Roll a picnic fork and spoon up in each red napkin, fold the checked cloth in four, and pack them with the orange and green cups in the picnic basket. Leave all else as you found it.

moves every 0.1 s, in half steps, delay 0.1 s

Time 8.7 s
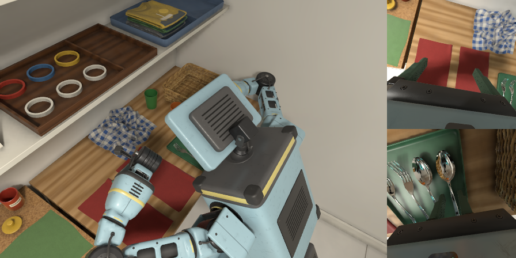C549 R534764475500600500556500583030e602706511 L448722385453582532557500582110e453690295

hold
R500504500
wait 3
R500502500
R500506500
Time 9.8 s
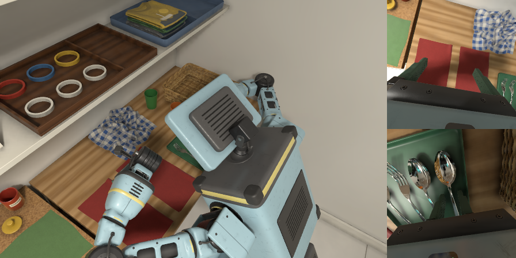C549 R533768475500600500556500583030e602708511 L448722385453582532557500582110e453690295

R500510500
R500508500
R500504500
hold
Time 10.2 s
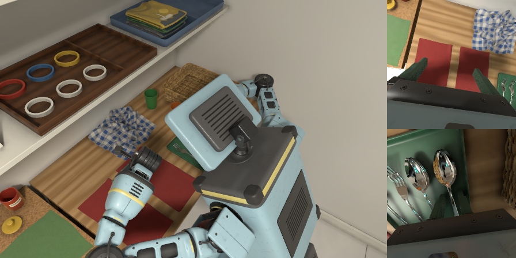C549 R533770475500600500556500583030e601708511 L448722385453582532557500582110e453690295

hold
R500500500500500500485
R500500500500500500470
hold
R500498500e500492500
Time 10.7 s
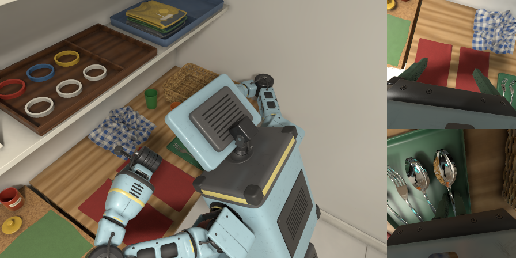C549 R533770475500600500556500583014e601708511 L448722385453582532557500582110e453690295

hold
hold
hold
R500482500 L497502500496504499500
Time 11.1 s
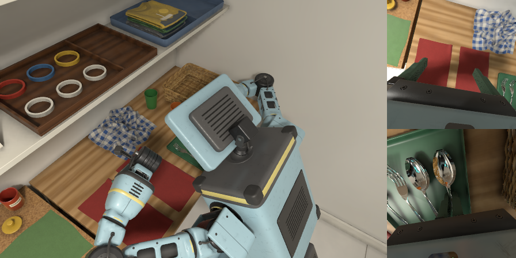C549 R533770475500600500556500583006e601708511 L448722385453582532557500582110e453690295

R499464502 L494504498491510498500
R497456500 L492504497488512496500
R497454500 L490504497487514495500
R496462499501498498500 L490506497487516495500
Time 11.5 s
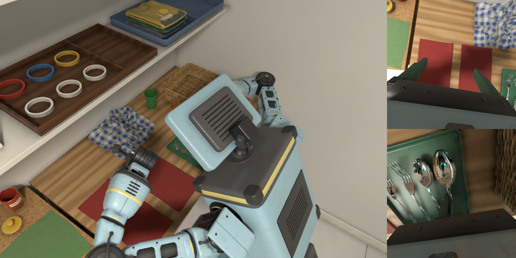C549 R533762475500600500556500583006e602705511 L447723385457585530563505578110e453690296

R494472498500494500500 L488506496487518497500
R489482494500488500500 L485508493487520497500
R483488489500480500500 L485508493487520497500
R475490483500476500500 L483508492488522496500
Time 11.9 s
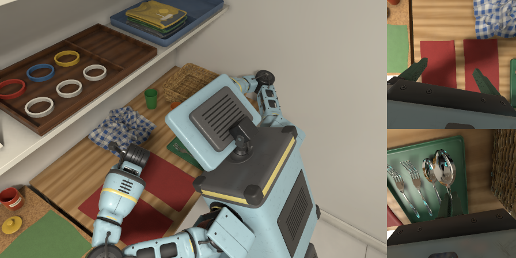C549 R531756474500600500550500586006e600703510 L444725384464589526573510567110e453691296

R466490479500474500500e455486496 L481508492488524496500
R458490472500474500500e445482493 L481508492487524497500
R452492467500474500500 L479510491487526497500
R446494463500472500500 L479512491487526497500
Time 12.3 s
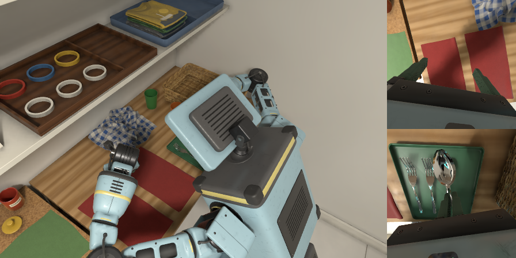C549 R523754468500600500532500595006e590700509 L440726382471593523585514551110e453693295

R441494459500470500500 L479510488487526497500
R438494456499470502500 L479510488484528498500
R436494455499472502500e427490473 L479510491485528496500e498498506
R438496456500472500500 L481512492485528496500e497498510
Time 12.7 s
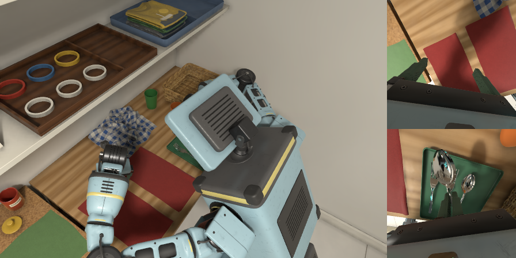C549 R510753459500600500510500599006e574699506 L435729380478596518594516531110e452694296

R439498458500470500500 L482510494487528497494e496498515
R442500460499470502500 L482510496487528497500
R447500464499470502500 L484510498490526497485
R449502465500468500500 L486510499492526497500
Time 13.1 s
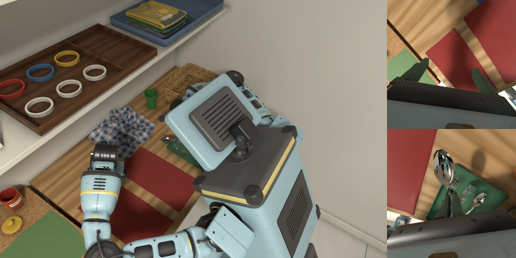C549 R497752450500600500488500599006e559698499 L431731379484598512598515508097e451694298

R449504465500468500500 L486510499494526495491
R449506465499468502500 L486510499494524495500
R449508465499468502500 L487510500494524498492
R450510466500470503500e454500459 L487510500494524498500
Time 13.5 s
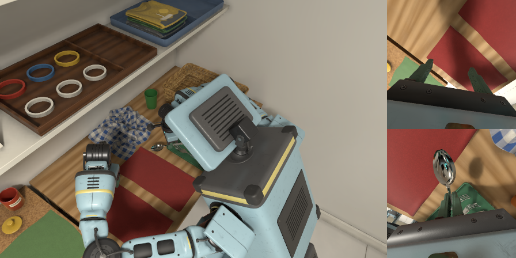C549 R486753442501600500463500593006e547700491 L428733379489599510599512488079e450695300

R450510466502472501500 L487508500494522495492
R452510467500472500500 L487508500494522495500
R455514470499472502500 L490510500495522496492
R457514471499474502500 L492508501495522496500
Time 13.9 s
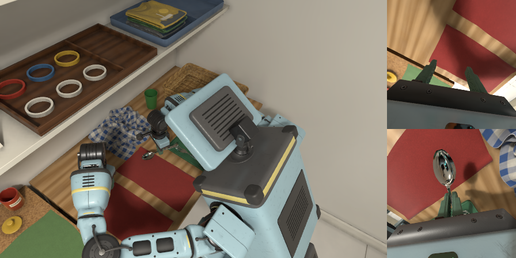C549 R475756435501600500444500583006e537701482 L425735379494600507595508470063e449696303

R458514470500474500500 L492508501495520496493
R459512471500476500500 L492508501494520498500
R461514475499478502500 L492506501494518498495
R463514476499478502500 L493506502497516498500
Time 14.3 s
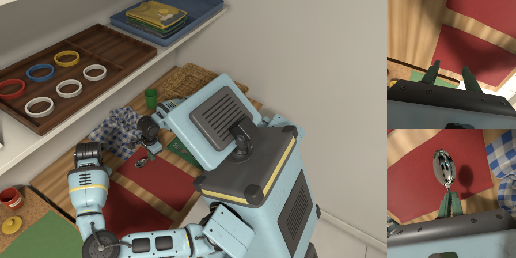C549 R465759429501600500429500570006e530704472 L423737379497600503589504455049e449697305

R467512477502480501500 L493506502497516498495
R469512478502482501500 L495506503497516498500
R474512482499484502500 L496506502497512498500
R485508490499490502500 L497502500498506499500
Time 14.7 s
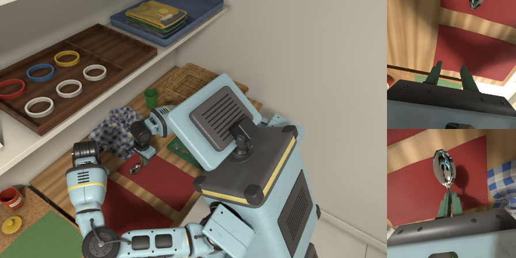C549 R458762424500600501419500559006e525707464 L422738379500600501584501445044e448698308

R495502496
hold
hold
R500506503
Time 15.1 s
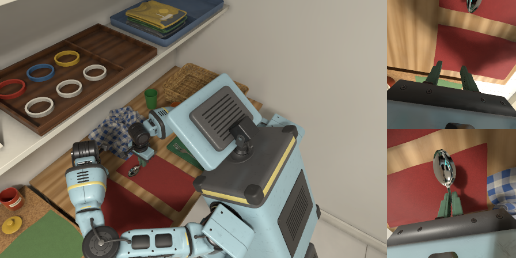C549 R457762423500600500417500556006e524707462 L422738379500600501583500444044e448698309

R500514503
R500516503e499504502
R500516503e499500502 Le501492498
R502514504 L500500500
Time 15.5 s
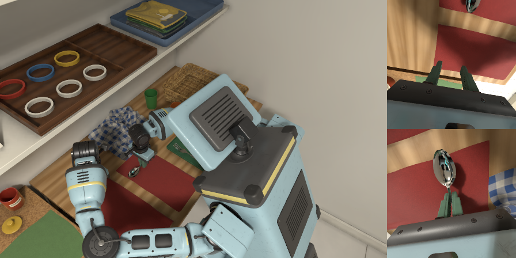C549 R457765423500600500418500557006e524708462 L422738379500600501583500444044e448698309

R503514502
hold
hold
R500500500
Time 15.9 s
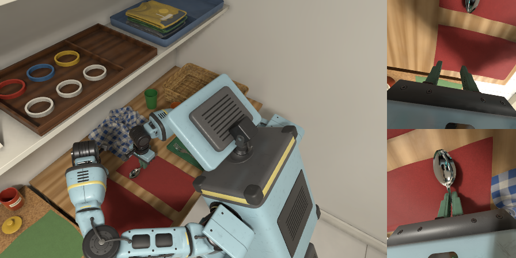C549 R457768424500600500418500557006e524709463 L422738379500600501583500444044e448697309

R500500500
hold
R500502500
R500506500
R500508500
R500508500
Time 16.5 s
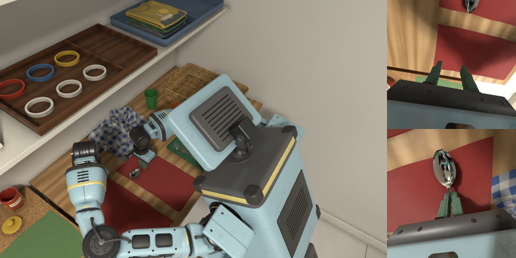C549 R457769424500600500418500557006e524710463 L422738379500600501583500444044e448697309

R500508500
R500506500
hold
hold
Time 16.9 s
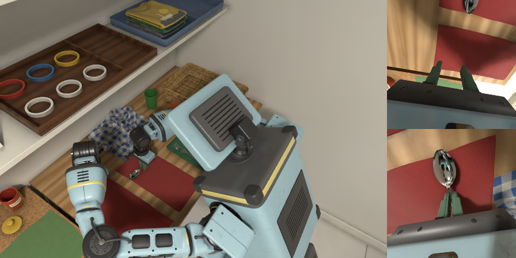C549 R457770424500600500418500557006e524711463 L422738379500600501583500444044e448697309

R500502500500500500510
R500502500500500500506
R500500500500500500509
hold
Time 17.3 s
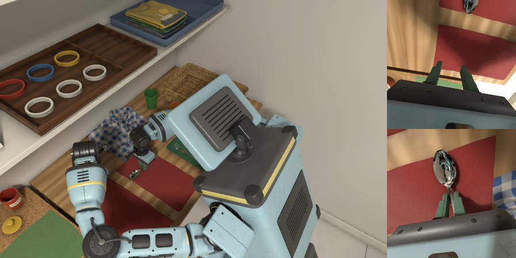C549 R457770424500600500418499557012e524711463 L422738379500600501583500444044e448697309

hold
hold
hold
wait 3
R500478500
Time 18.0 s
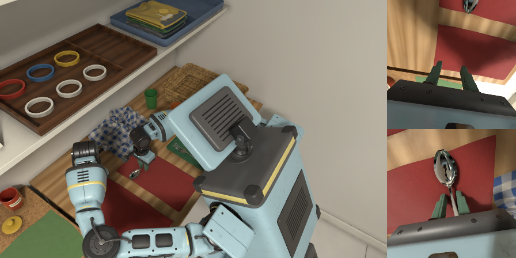C549 R457770424500600500418499557024e524711463 L422738379500600501583500444044e448697309

R499456502
R500452503
R503462505501504498500
R506474505501512498500
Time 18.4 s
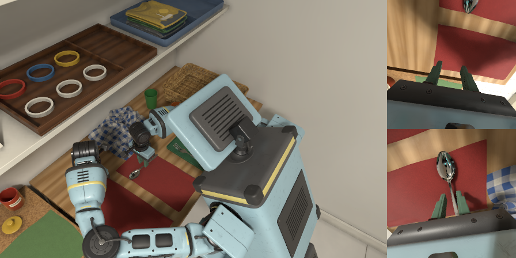C549 R458762424500600501418499557024e524707463 L422738379500600501583500444044e448697309

R509486507500520500500
R516492512500524500500e512486520
R523492516500524500503
R531492519500526500500
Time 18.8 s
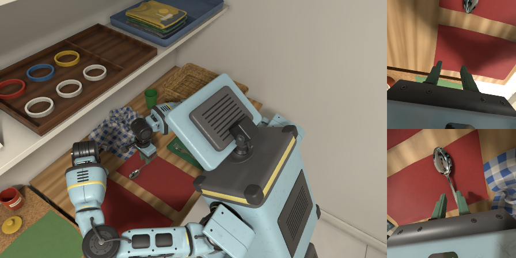C549 R460758426500600501427499569026e526704465 L422738379500600501583500444044e448696309

R537496521498528499500
R543494526498528499500
R549494528500530500500
R553494529501530498500
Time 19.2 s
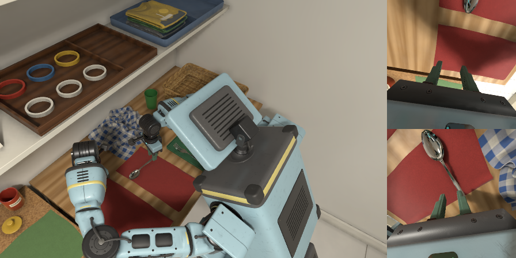C549 R469757432500600500444500583027e531703474 L422738379500600501583500444044e448696308

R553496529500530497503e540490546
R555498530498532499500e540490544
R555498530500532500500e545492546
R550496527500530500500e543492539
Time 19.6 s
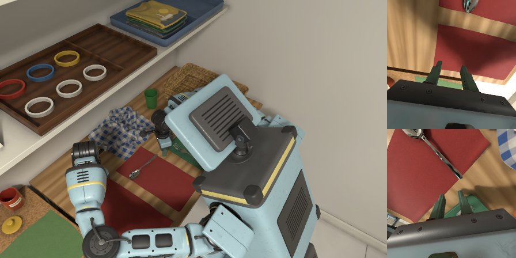C549 R481756438500600500465500594030e540701485 L422738379500600501583500444044e448697309

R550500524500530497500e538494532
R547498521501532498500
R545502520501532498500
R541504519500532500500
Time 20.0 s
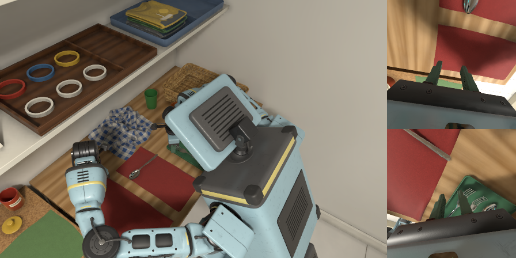C549 R491756443500600500485500599030e549700493 L422738379500600501583500444044e448697309

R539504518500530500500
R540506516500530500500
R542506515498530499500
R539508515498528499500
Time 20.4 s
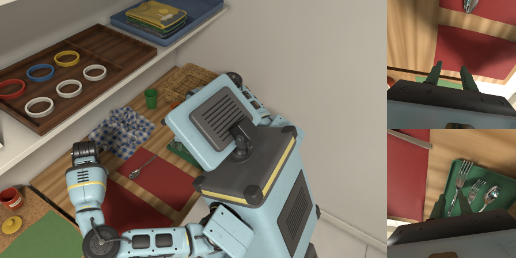C549 R501757447500600500512500599030e557700498 L422738379500600501583500444044e448697309

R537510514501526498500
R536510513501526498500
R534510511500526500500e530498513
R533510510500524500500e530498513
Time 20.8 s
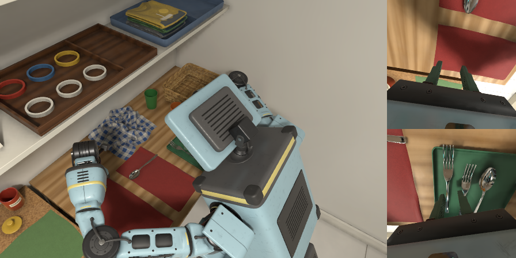C549 R509760450500600500533500594030e565701502 L422738379500600501583500444044e448697309

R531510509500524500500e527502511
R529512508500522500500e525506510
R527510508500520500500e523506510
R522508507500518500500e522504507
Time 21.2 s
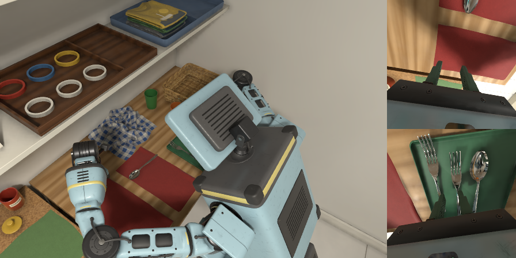C549 R516762452500600500549500587030e571701505 L422739379500600501583500444044e448696309

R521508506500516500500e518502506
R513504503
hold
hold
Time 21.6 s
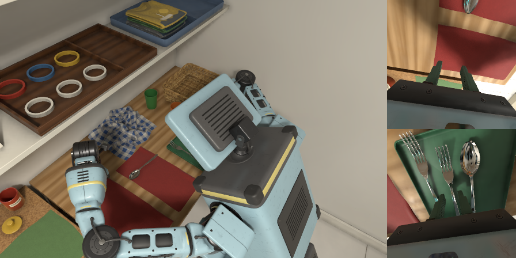C549 R519763453500600500557501582030e575702506 L422738379500600501583500444044e448697309

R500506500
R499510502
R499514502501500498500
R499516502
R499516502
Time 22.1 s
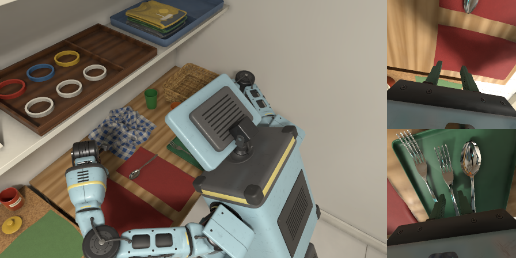C549 R519765453500600500556500583030e575703506 L422738379500600501583500444044e448697309

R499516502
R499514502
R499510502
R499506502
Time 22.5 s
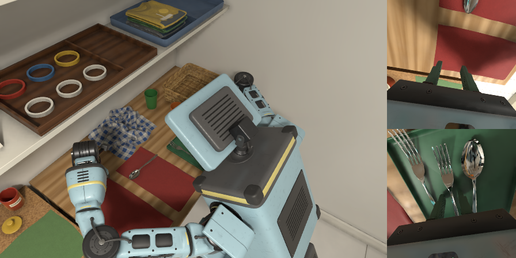C549 R519769454501600500556500583030e574704507 L422738379500600501583500444044e448697309

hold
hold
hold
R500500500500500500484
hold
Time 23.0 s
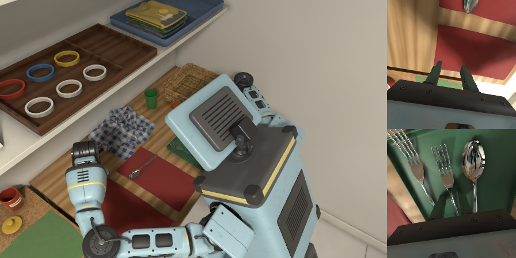C549 R519769454500600500556500583030e574705507 L422738379500600501583500444044e448697309

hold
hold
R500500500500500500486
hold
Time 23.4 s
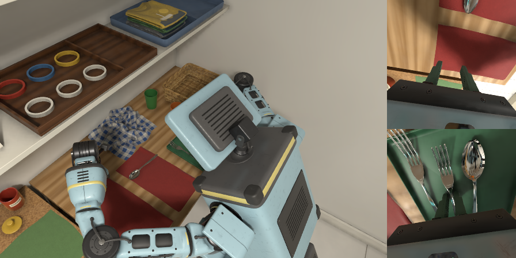C549 R519769454500600500556500583014e574705507 L422738379500600501583500444044e448697309

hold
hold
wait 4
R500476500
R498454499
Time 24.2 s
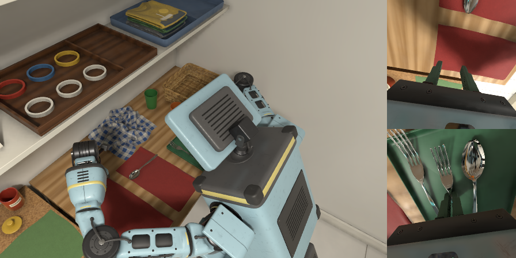C549 R519769454501600500556500583006e574705507 L422738379500600501583500444044e448697309

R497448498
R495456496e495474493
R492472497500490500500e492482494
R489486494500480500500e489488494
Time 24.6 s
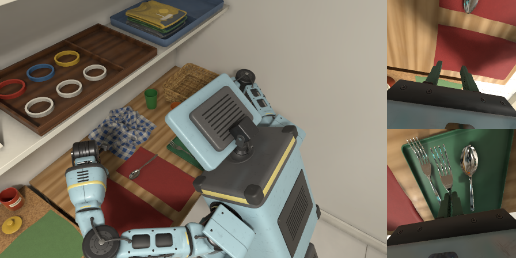C549 R518758453500600500556500583006e574700506 L422738379500600501583500444044e448696309

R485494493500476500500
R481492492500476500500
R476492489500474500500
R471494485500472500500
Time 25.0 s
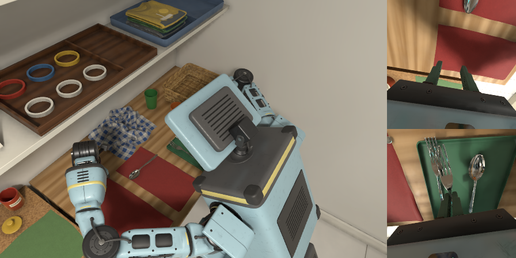C549 R515757452500600500540500592006e571698505 L422738379500600501583500444044e448697309

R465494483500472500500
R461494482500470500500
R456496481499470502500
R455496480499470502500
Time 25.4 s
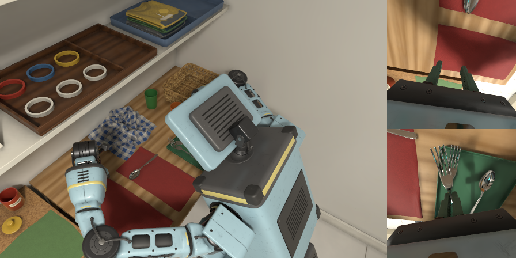C549 R506755448501600500518500598006e563698501 L422738379500600501583500444044e448697309

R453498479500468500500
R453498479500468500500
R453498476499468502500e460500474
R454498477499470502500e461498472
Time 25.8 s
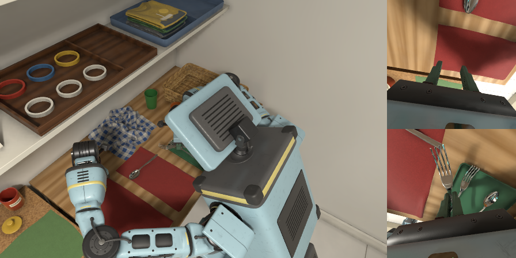C549 R496755443501600500494500600006e554699496 L422738379500600501583500444044e448697309

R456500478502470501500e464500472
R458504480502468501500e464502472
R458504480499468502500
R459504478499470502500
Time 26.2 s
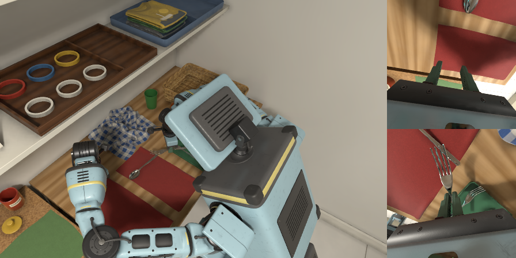C549 R486755438500600501470500595006e545699489 L422739379500600501583500444044e448697309

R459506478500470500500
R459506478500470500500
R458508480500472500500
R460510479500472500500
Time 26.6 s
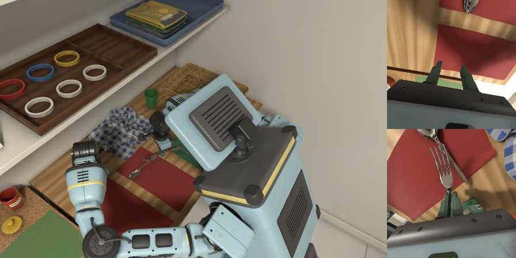C549 R477756433501600500449500586006e538701482 L422738379500600501583500444044e448697309

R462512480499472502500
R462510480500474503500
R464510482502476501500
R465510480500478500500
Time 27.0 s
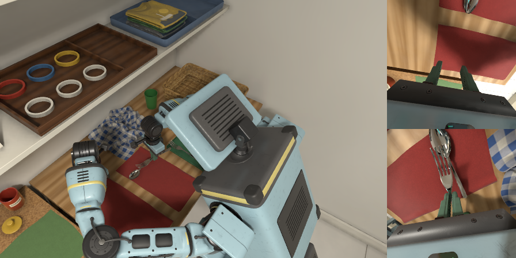C549 R469759429500600500432500573006e532704475 L422738379500600501583500444044e448697309

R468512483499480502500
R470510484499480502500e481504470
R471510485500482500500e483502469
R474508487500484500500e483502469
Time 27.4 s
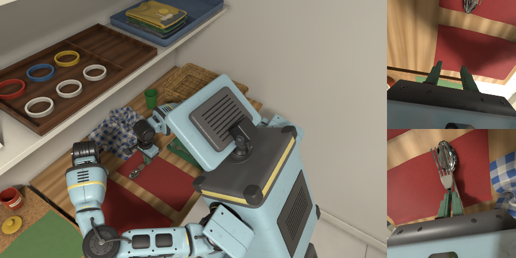C549 R461761425500600500421500562006e527706468 L422739379500600500583500444044e448697309

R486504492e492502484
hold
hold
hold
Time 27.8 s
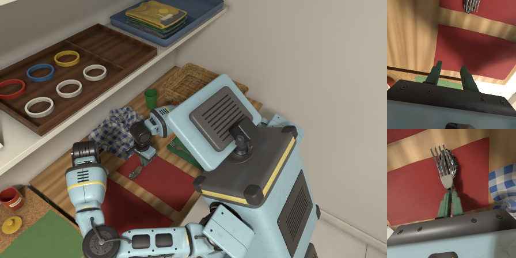C549 R459762424500600500418500557006e525706464 L422739379500600501583500444044e448697309

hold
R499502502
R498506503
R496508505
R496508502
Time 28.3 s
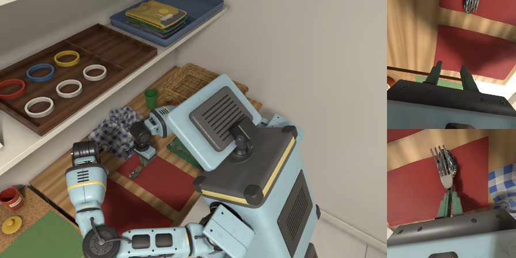C549 R459763424500600500418500557006e525707464 L422738379500600501583500444044e448697309

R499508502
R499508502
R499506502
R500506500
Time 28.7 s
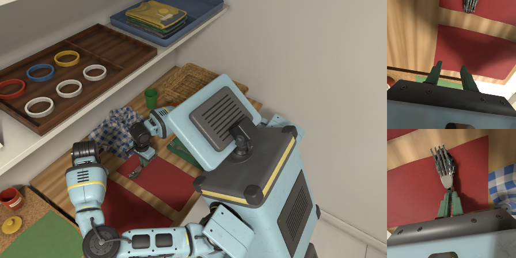C549 R458765425500600500418500557006e525708463 L422738379500600501583500444044e448697309

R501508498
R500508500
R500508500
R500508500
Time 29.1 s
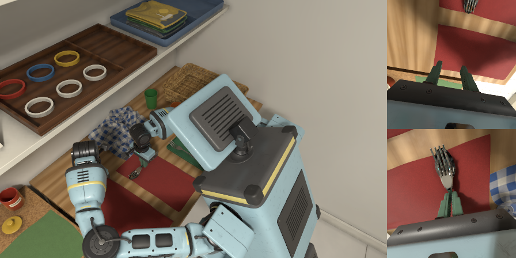C549 R458766425500600500418500557006e525709463 L422738379500600501583500444044e448697309

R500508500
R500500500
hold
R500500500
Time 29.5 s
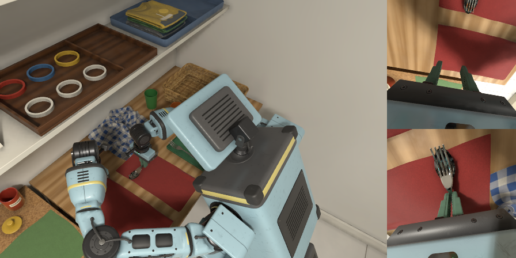C549 R458766425500600500418500557006e525709463 L422738379500600501583500444044e448697309

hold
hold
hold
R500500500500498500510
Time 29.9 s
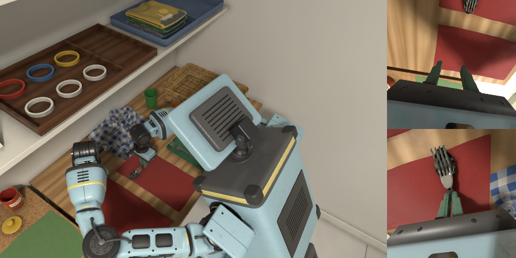C549 R458766425500600500418500557006e525709463 L422738379500600501583500444044e448697309

R500500500500498500503
R500500500500500500510
hold
hold
